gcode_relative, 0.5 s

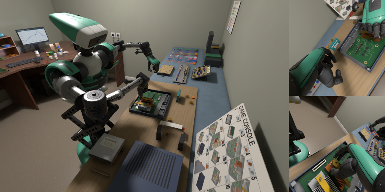R 379 86 76, 0 0 -100, -39 92 0, 32, tips 15 23 124, 24 70 125, 6 70 125, -10 40 65, -22 39 60. L 398 319 163, 1 1 -100, -91 42 -1, 13, tips 17 -27 106, 17 -67 108, 6 -43 74, -10 -41 66, -21 -39 60. Base. Camera 698 -702 644, -29 78 -55, 94 34 -1

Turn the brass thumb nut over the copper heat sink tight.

T1 G91 G1 X-0.2 Y0.2 Z0.3 A0.0 B0.1 C48.9 S12.0
T1 M100 (thumb) -0.2 10.0 0.0
T1 M100 (index) 0.0 -7.7 0.0
T1 M100 (middle) 0.0 -8.7 -0.5
